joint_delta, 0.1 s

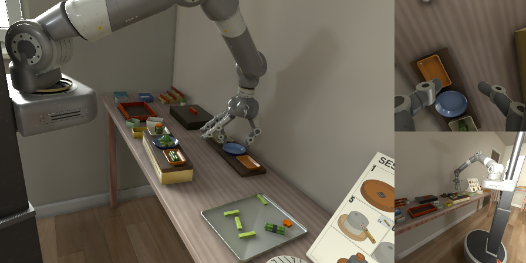R joints 48 58 39 87 -57 61 -146, 625 -220 126, -3 3 -100, -70 72 4, 62, tips 0 -44 176, 30 122 159, 0 42 178, -30 125 157. Torso joints 914. Base. Camera -198 -781 580, 67 62 -40, 70 -70 9

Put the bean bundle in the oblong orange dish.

R550493495512505491477501t500500500i500503497m500500500r500501500 B500500500
